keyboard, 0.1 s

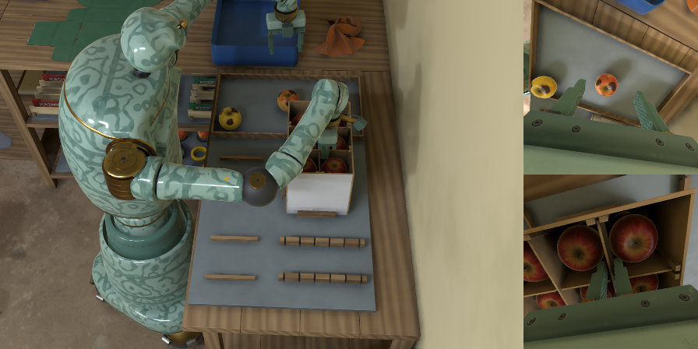R 144 1274 1072, 0 100 0, -4 0 -100, 13. L 48 1246 1464, 0 100 -1, 99 0 12, 76. Base. Camera 1454, -2 79 62, 100 2 0

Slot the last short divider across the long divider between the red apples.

R> r6
